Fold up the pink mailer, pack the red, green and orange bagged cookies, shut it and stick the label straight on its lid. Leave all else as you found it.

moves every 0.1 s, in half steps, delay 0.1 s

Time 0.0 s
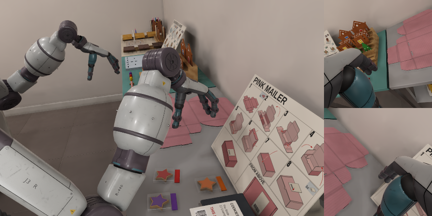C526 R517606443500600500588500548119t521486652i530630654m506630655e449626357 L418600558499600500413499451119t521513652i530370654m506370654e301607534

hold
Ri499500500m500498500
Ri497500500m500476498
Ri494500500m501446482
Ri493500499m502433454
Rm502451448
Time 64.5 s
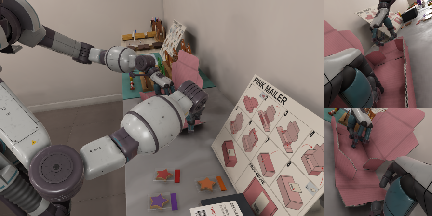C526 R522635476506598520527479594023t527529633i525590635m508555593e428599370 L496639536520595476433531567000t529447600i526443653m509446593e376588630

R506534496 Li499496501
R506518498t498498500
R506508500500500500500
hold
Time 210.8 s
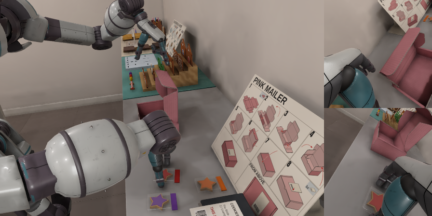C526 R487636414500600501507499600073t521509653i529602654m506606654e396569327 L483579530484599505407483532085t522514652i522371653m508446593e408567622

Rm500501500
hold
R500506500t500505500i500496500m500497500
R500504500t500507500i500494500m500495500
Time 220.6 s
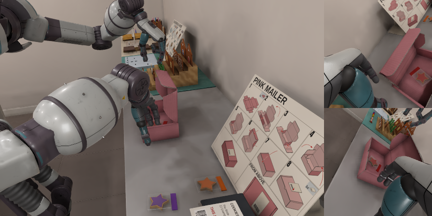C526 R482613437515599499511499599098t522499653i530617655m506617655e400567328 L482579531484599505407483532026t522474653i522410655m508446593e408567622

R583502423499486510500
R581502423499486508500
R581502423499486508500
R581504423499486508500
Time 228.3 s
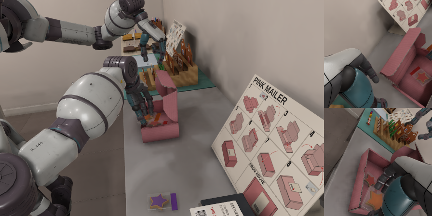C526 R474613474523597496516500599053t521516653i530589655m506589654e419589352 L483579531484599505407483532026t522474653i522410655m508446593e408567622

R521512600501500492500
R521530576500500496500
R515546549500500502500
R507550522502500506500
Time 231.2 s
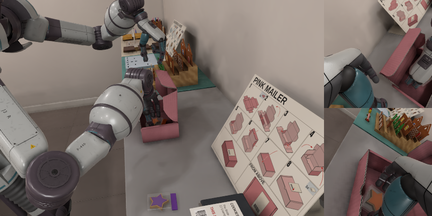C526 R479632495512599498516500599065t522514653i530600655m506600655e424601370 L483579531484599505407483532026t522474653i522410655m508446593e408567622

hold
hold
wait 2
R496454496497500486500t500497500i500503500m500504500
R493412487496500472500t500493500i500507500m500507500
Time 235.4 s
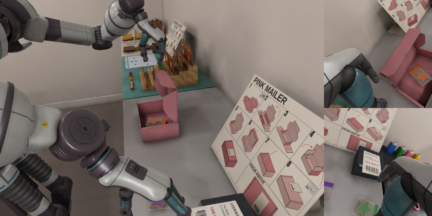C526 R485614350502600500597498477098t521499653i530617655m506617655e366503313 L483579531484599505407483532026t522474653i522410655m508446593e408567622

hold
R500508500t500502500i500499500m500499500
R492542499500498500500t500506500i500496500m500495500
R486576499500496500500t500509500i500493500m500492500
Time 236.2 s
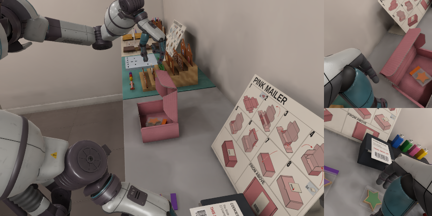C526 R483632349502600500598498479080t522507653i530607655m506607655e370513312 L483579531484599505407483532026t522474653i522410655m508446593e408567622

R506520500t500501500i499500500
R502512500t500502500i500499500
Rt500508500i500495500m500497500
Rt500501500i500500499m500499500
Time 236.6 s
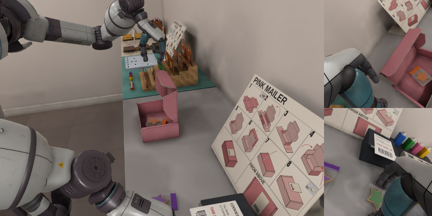C526 R484636349502600500598498479075t522511653i530606655m506606655e372517312 L483579531484599505407483532026t522474653i522410655m508446593e408567622

Rt500499500i500501500m500501500
hold
Rt500500499i500497500m500498500
Rt500504500i500495500m500495500
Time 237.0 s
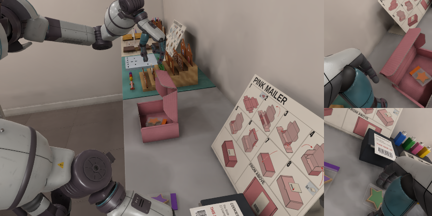C526 R484636349502600500598498479073t522512653i530606655m506606655e372518312 L483579531484599505407483532026t522474653i522410655m508446593e408567622

Rt500505500
Rt500506500i500495500m500495499
Ri500495500m500495500
Rt500505500i500495500m500495500
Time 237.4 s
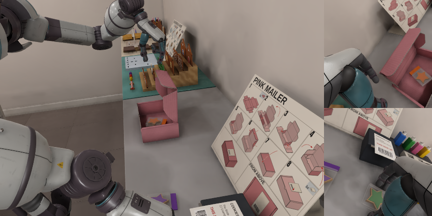C526 R484636349502600500598498479064t522515653i530600655m506600654e372518312 L483579531484599505407483532026t522474653i522410655m508446593e408567622

Ri500495500m500495500
Rt500505500i500495500m500495500
Ri500495500m500495500
Rt500501500i500499500m500499500
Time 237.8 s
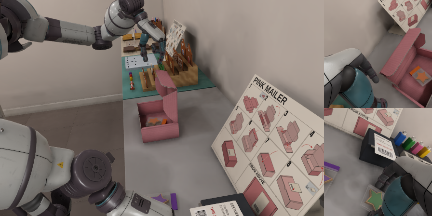C526 R484636349502600500598498479057t521516653i530594655m506594655e372518312 L483579531484599505407483532026t522474653i522410655m508446593e408567622

Rt500505500i500498500
Rt500510499i500496499m500499499
R500504500t500512499i500494499m500497499
hold
Rt501512499i500493499m500495499
Rt501512499
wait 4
R500488498
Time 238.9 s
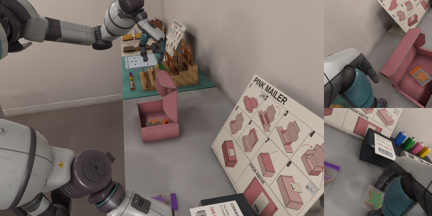C526 R484636349502600500598498479055t521517653i530592654m506593654e372518312 L483579531484599505407483532026t522474653i522410655m508446593e408567622

R500468498
R502434500
R500410504498498500500
R497414520498490500500
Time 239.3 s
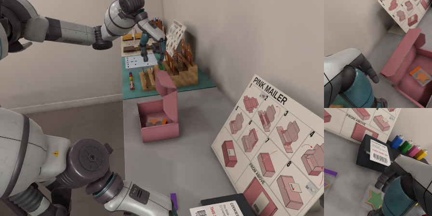C526 R484626349502600500598498479054t521518653i530592654m506593654e370513312 L483579530484599505407483532026t522474653i522410655m508446593e408567622

R496438536498482500500
R494468556498474498500
R493490570498466498500
R493500576498464498500
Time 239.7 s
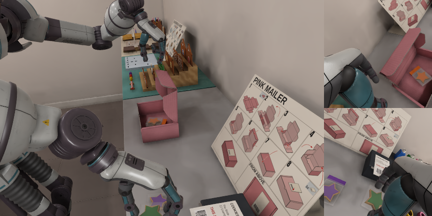C526 R483615358504600498600496494054t521518653i530592654m506593654e367504313 L483579531484599505407483532026t522474653i522410655m508446593e408567622

R493498578496464498500
R493496578496462498500
R491498578498462500500
R491498578498462500500
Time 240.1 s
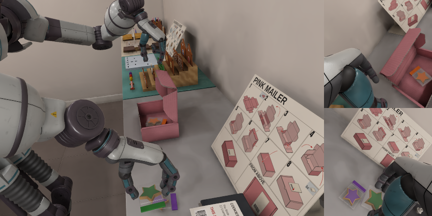C526 R482615375506600496597495522054t521518653i530592654m506593654e370507313 L483579531484599505407483532026t522474653i522410655m508446593e408567622

R491498578498462498500
R491498578498464498500
R491496578496464498500
R491496578496462498500
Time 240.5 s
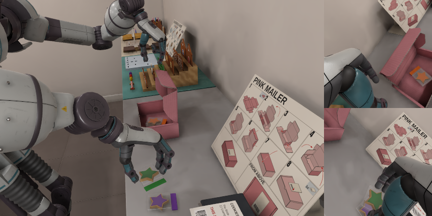C526 R480614392509599495588495548054t521518653i530592654m506593654e373512312 L483579531484599505407483532026t522474653i522410655m508446593e408567622

R491498578498462500500
R493498576498462500500
R493498578498462498500
R493496578496464498500
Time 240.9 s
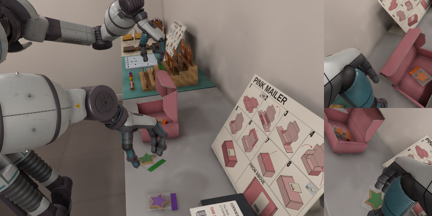C526 R478613410512599495568496573054t521518653i530592654m506593654e379531313 L483579531484599505407483532026t522474653i522410655m508446593e408567622

R491496578496464498500
R491496578496462498500e537590522
R491498578496462500500e544586529
R493496578496462500500
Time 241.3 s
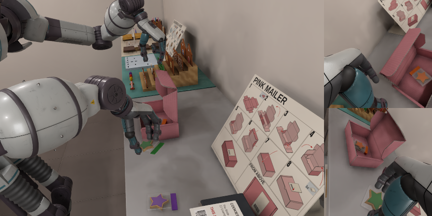C526 R476612425515599495548497588054t521518653i530592654m506593654e384547316 L483579531484599506407483532026t522474653i522410655m508446593e408567622

R493498578496464500500
R491498578496464498500
R491498572498466498500
R495498544498478500500
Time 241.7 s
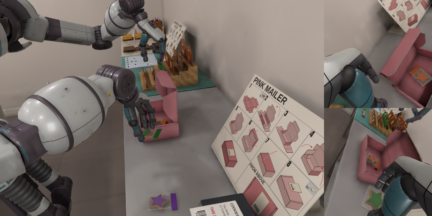C526 R474612441517598496522500597054t521518653i530592654m506593654e396564325 L483579531484599506407483532026t522474653i522410655m508446593e408567622

R499500516
R500498500
R498500498502500500500
hold
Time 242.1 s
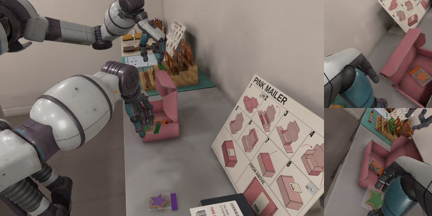C526 R474612445517598497516500599054t521518653i530592654m506593654e400569329 L483579531484599505407483532026t522474653i522410655m508446593e408567622

hold
R499502544500500498500
R496504588498500494500
R495504610499500492500
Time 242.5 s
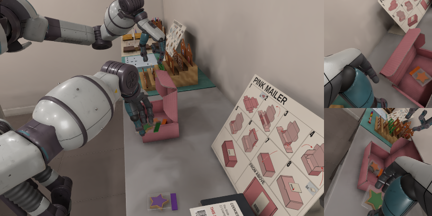C526 R474612454519598497516500599054t521518653i530592654m506593654e405576334 L483579530484599506407483532026t522474653i522410655m508446593e408567622

R497502610499500492500
R499504608498500494500
R503506604498500494500
R513508603499500492500
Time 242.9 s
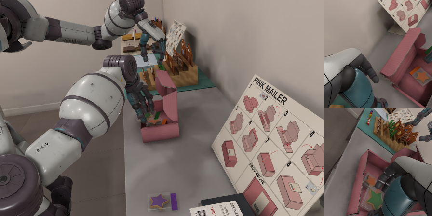C526 R474613474523597496516500599054t521518653i530592654m506593654e415587348 L483579531484599506407483532026t522474653i522410655m508446593e408567622

R522514598501500492500
R519530575
R515546547502500502500
R508554525503500512500
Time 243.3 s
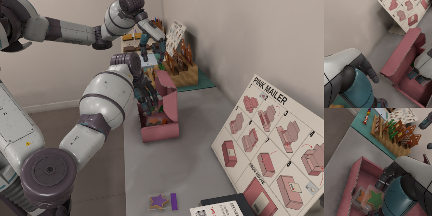C526 R478618492526596495516500599054t521518653i530592654m506593654e425597366 L483579531484599505407483532026t522474653i522410655m508446593e408567622

R505552512505500518500
R504542504505500518500
R502532500503500514500
R502516500
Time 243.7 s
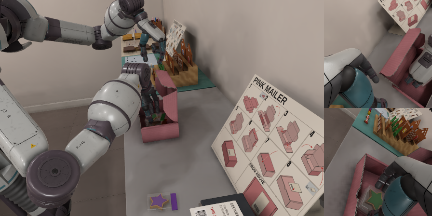C526 R478628495514599498516500599054t521518653i530592654m506593654e425601370 L483579531484599505407483532026t522474653i522410655m508446593e408567622

R500506500
hold
hold
hold
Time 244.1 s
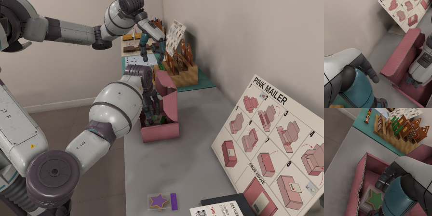C526 R478629495512599498516500599054t521518653i530592654m506593654e424602371 L483579531484599505407483532026t522474653i522410655m508446593e408567622

Rt501509499i500495499m500497499
Rt500503500i500498500m500499500
Rt500499500i500501500m500501500
hold
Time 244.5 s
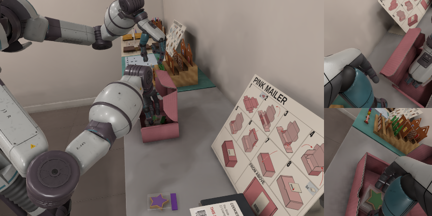C526 R478629495512599498516500599056t521517653i530593654m506593655e424602371 L483579531484599505407483532026t522474653i522410655m508446593e408567622

Rt500499500i500501500m500501500
Ri500501500m500501500
Rt500497500i500503500m500503500
Rt500495500i500508500m500507500
Rt500497500i500506500
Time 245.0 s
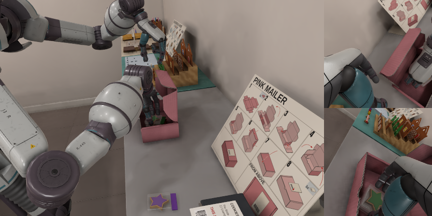C526 R478630495512599498516500599061t521514653i530596654m506596655e424602371 L483579531484599505407483532026t522474653i522410655m508446593e408567622

Rt500499500
Rt500502500
Rt500503500
Rt500502500
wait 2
R496470496497500488500
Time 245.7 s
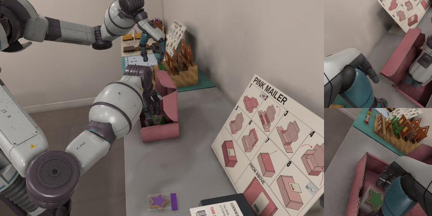C526 R478629495512599498516500599066t521514653i530601654m506601655e424602371 L483579531484599505407483532026t522474653i522410655m508446593e408567622

R493440489496500476500
R488426471497500478500
R483436451499500488500
R481456429
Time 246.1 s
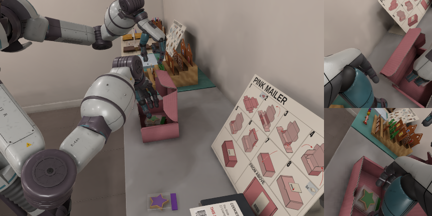C526 R477616489526596496516500599066t521514653i530601654m506602655e424596364 L483579531484599505407483532026t522474653i522410655m508446593e408567622

R480480414500500504500
R488492405499498508500
R498496404501498510500
R508498404501498510500
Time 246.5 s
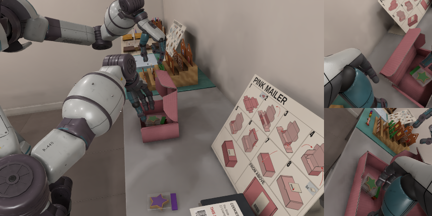C526 R474613472524597496516500599066t521514653i530601654m506602655e417589351 L483579531484599505407483532026t522474653i522410655m508446593e407567622

R512500403501498508500
R514500403501498508500
R514500403499498508500
R514500403499498508500
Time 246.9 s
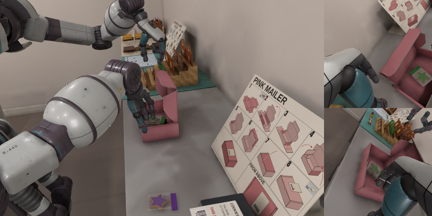C526 R476613452518598498514499599066t521514653i530601654m506602655e406576335 L483579531484599505407483532026t522474653i522410655m508446593e407567622

R514500411499498508500
R510500445
R503502480500500502500
R500502500
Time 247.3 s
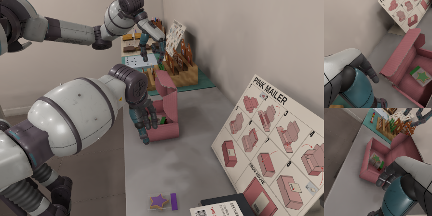C526 R478612436514599498512500599066t521514653i530601654m506602655e398566326 L483579530484599505407483532026t522474653i522410655m508446593e407567622

hold
hold
hold
Ri500502500m500499500
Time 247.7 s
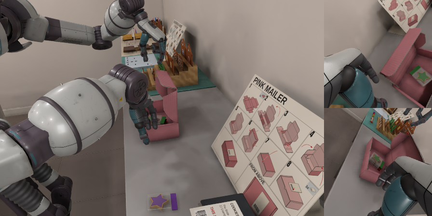C526 R478613437514599498513500599066t521514653i530601654m506602655e398566326 L483579531484599505407483532026t522474653i522410655m508446593e408567622

Rt500494501i498509501m500488497
Rt500484501i495515501m501464475
Rt500477499i493523499m502457453
Rt501481498i494520497m502470447
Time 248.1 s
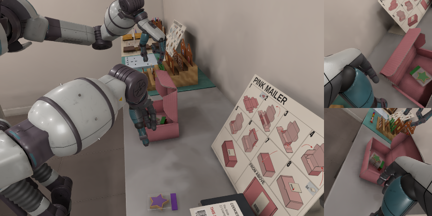C526 R478613437514599498513500599070t521503654i527613656m506575640e398566326 L483579531484599505407483532026t522474653i522410655m508446593e408567622

Rt500487498m502488465
Rm501497485
Rm500499495
hold
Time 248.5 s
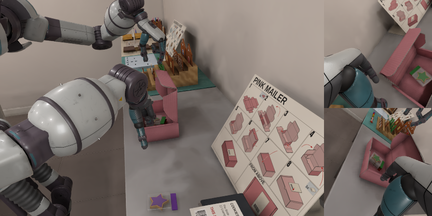C526 R478613437514599498513500599083t521487652i522627654m508554594e398566326 L483579531484599505407483532026t522474653i522410655m508446593e408567622

Rt500503501i499496501 L515502483502496506500
Rt500506501i499493501 L539502454505492514500
Rt500509501i499491500 L559504430507488520500
Rt500510500i500492499 L565506420507488522500e596468416
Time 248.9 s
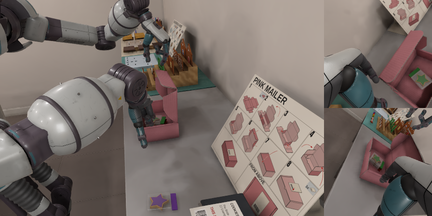C526 R477612437514599498513500599075t521491653i521619656m508554593e398566326 L487579525477597506407476528026t522474653i522410655m508446593e414567617

R526502500502496506500t500511500i500494499 L561506422507488520500e585446425
R566500506501488514500t500511500i500494499 L551506423507490518500e575434433
R595502516501482518500t500511500i500492500 L539510420505492516500e565452428
R605512525501482518500t500511500i500490500 L526522414503496514500e553478425
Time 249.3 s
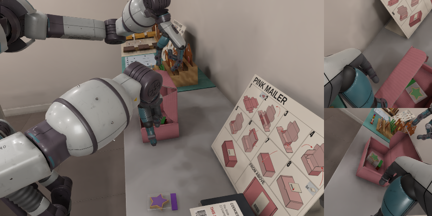C526 R489613438506600500505500600055t521506653i521609655m508554593e409574335 L499581506459591509411458518026t522474653i522410655m508446593e436555596

R604518531499484518500t500511500i500490500 L509528426501498508500e535480450
R598520537499486516500t500499500i500499500 L493528461500500502500e511482487
R587522544497486514500t500507500i501493500m500500498 L469534490498500496500e489508517
R577520553497488510500t500499500i500498500m501500500 L444538498497500490500e474528534
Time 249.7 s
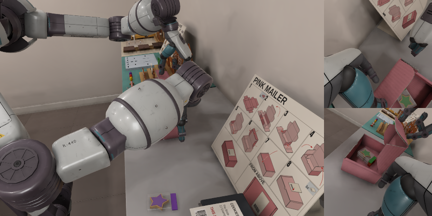C526 R510617445493600500494499600044t521513653i521601655m508554593e430581356 L498587495456589510412455517026t522474653i522410655m508446593e440553590

R552522568497490508500t500504500i500495500 L438536496495500484500
R519522583498494502500t500504500m500500501 L456524495493500478500
R496522596498496498500e528514554 L470518496494500474500
R487522599498496498500t500504500i500495500m500500499 L474516498494500472500
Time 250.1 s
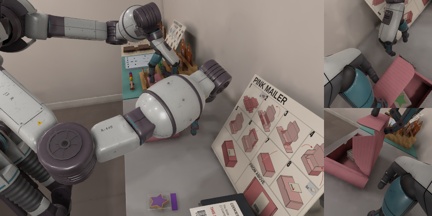C526 R516622460489599499488500599037t522517653i521597655m509554593e439583370 L490593494468595507407467519026t522475653i522410655m508446593e435558596

R487520601500496498500t501513499i502485498m500500496 L472520498494500472500
R487522601t499500500i500499500m500501500 L468532498494500476500t500499500
R481522599500498498500t500498500i500505500m500500501 L464542498493500478500
R472524596i499509501 L464544496494500476500i499500500e456554523
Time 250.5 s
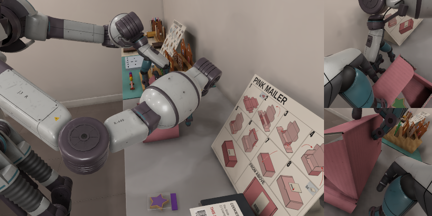C526 R513626481489599498486500599028t521524653i522590654m509555591e444587382 L484598493487599503403487519026t521474653i522410655m508446593e428563603

R461520576 L464546498496500474500
R453508541502500500500 L464546498494500472500
R463500514 L472536496496500476500
R482500501 Lt500498500
